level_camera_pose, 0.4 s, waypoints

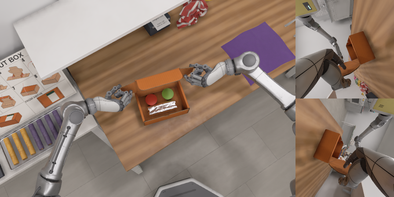R 145 986 453, -80 34 48, -52 0 -86, 21, tips 14 25 134, 17 76 135, 7 47 80, -11 43 72. L -127 987 374, 43 35 84, -89 0 45, 21, tips 14 -25 134, 17 -76 136, 7 -47 80, -11 -44 71. Base. Camera 1136, -3 95 32, 100 3 0
R536746363420534548448500414021t500500500i500500500m500500500r500500500 L468747344543535584411500545021t500500500i500500500m500500500r500500500 B500500500

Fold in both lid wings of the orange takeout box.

R536746363419534548448500414013t501506500i500497500r500500499 L468747344543535584411500545013t501495500i500506500m500500499
